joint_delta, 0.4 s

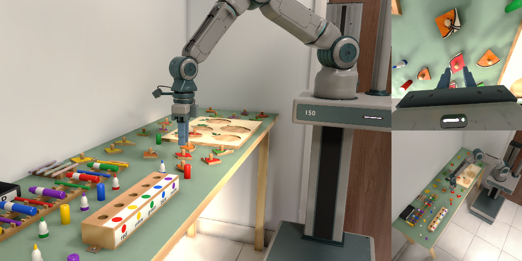R joints 53 54 13 85 -16 42 46, 478 -413 58, 0 0 -100, -98 -18 0, 30. Torso joints 535. Base. Camera 1512 69 369, -89 -38 -24, -39 92 1

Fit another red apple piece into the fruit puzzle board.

R498507498500499492501500 B500500500
